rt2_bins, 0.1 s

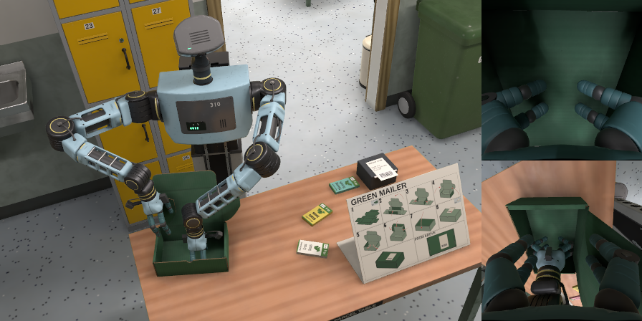R 358 -178 963, 1 21 -98, -100 2 0, 80, tips 19 -48 131, 19 48 131, -19 47 131, -19 -48 131. L 393 -74 797, 0 0 -100, 100 -1 0, 37, tips 19 26 111, 19 -27 111, -19 -27 111, -19 26 111. Base. Camera 1525 137 2223, -76 -2 -65, 4 100 -8

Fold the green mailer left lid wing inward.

0 128 128 128 128 128 128 72 128 128 128 128 128 128 128 128 128 128 128 128 128 128 128 128 128 128 153 128 128 128 128 128 128 128 128 128 128 128 128 128 128 128
